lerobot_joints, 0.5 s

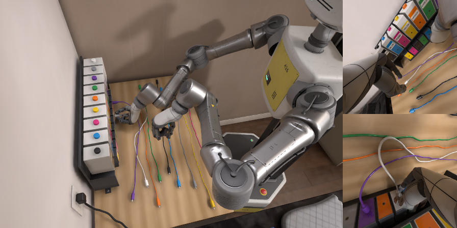R joints 60 16 -67 71 27 -56 -72, 817 20 58, 92 -18 -35, -18 62 -77, 4, tips 16 37 134, 18 64 136, 7 49 67, -11 47 60. L joints 71 58 -76 132 47 -105 96, 580 216 196, -7 25 -96, -97 -26 0, 11, tips 15 -31 134, 17 -70 136, 7 -47 81, -11 -43 71. Torso joints 645. Base. Camera 568 691 966, -2 -61 -79, -100 -3 4
{"right_j1.pos": 59.6, "right_j2.pos": 15.8, "right_j3.pos": -66.5, "right_j4.pos": 70.5, "right_j5.pos": 27.4, "right_j6.pos": -55.7, "right_j7.pos": -72.2, "right_grip.pos": 4, "right_thumb_x.pos": 16.3, "right_thumb_y.pos": 36.7, "right_thumb_z.pos": 133.9, "right_index_x.pos": 17.9, "right_index_y.pos": 64.3, "right_index_z.pos": 135.9, "right_middle_x.pos": 7.2, "right_middle_y.pos": 48.8, "right_middle_z.pos": 67.4, "right_ring_x.pos": -10.7, "right_ring_y.pos": 47.0, "right_ring_z.pos": 60.0, "left_j1.pos": 71.5, "left_j2.pos": 58.1, "left_j3.pos": -75.9, "left_j4.pos": 131.9, "left_j5.pos": 47.4, "left_j6.pos": -104.7, "left_j7.pos": 95.9, "left_grip.pos": 11, "left_thumb_x.pos": 15.3, "left_thumb_y.pos": -31.1, "left_thumb_z.pos": 134.2, "left_index_x.pos": 16.7, "left_index_y.pos": -69.7, "left_index_z.pos": 135.5, "left_middle_x.pos": 7.0, "left_middle_y.pos": -47.2, "left_middle_z.pos": 80.5, "left_ring_x.pos": -10.7, "left_ring_y.pos": -43.1, "left_ring_z.pos": 71.1, "t1.pos": 644.7, "forward.pos": 0.0, "left.pos": 0.0, "turn_left.pos": 0.0}

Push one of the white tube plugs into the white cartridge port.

{"right_j1.pos": 58.2, "right_j2.pos": 17.1, "right_j3.pos": -66.5, "right_j4.pos": 74.3, "right_j5.pos": 26.0, "right_j6.pos": -57.3, "right_j7.pos": -70.9, "right_grip.pos": 8, "right_thumb_x.pos": 16.3, "right_thumb_y.pos": 33.7, "right_thumb_z.pos": 133.9, "right_index_x.pos": 16.9, "right_index_y.pos": 68.5, "right_index_z.pos": 135.7, "right_middle_x.pos": 7.1, "right_middle_y.pos": 48.5, "right_middle_z.pos": 68.1, "right_ring_x.pos": -10.7, "right_ring_y.pos": 47.1, "right_ring_z.pos": 60.0, "left_j1.pos": 71.5, "left_j2.pos": 58.1, "left_j3.pos": -75.8, "left_j4.pos": 132.1, "left_j5.pos": 47.4, "left_j6.pos": -104.8, "left_j7.pos": 96.0, "left_grip.pos": 11, "left_thumb_x.pos": 15.2, "left_thumb_y.pos": -31.0, "left_thumb_z.pos": 134.2, "left_index_x.pos": 16.6, "left_index_y.pos": -70.5, "left_index_z.pos": 135.6, "left_middle_x.pos": 6.9, "left_middle_y.pos": -46.5, "left_middle_z.pos": 80.1, "left_ring_x.pos": -11.0, "left_ring_y.pos": -43.3, "left_ring_z.pos": 71.1, "t1.pos": 644.7, "forward.pos": -0.3, "left.pos": -0.1, "turn_left.pos": 0.0}
